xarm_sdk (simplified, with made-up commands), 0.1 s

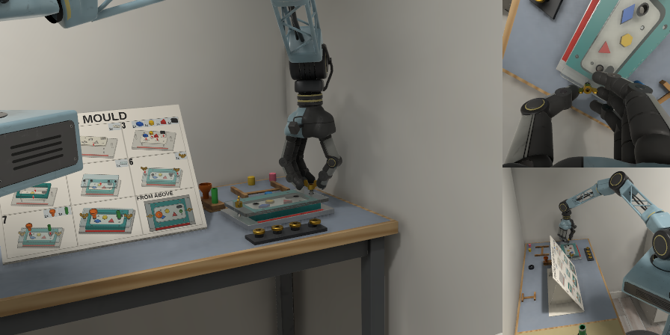R 879 -211 872, 0 0 -100, 18 98 0, 30, tips 0 -25 175, 30 18 176, 0 28 178, -30 19 176. Camera -428 -617 1198, 90 39 -21, 39 -92 -5
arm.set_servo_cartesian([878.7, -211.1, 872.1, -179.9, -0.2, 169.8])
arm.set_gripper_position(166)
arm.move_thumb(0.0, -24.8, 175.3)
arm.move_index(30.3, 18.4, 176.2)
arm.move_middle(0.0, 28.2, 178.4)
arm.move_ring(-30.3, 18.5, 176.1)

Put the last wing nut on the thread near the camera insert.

arm.set_servo_cartesian([878.8, -211.1, 869.1, -179.9, -0.1, 169.8])
arm.set_gripper_position(83)
arm.move_thumb(0.0, -16.1, 172.4)
arm.move_index(30.3, 19.2, 176.3)
arm.move_middle(0.0, 15.6, 174.6)
arm.move_ring(-30.3, 19.2, 176.2)
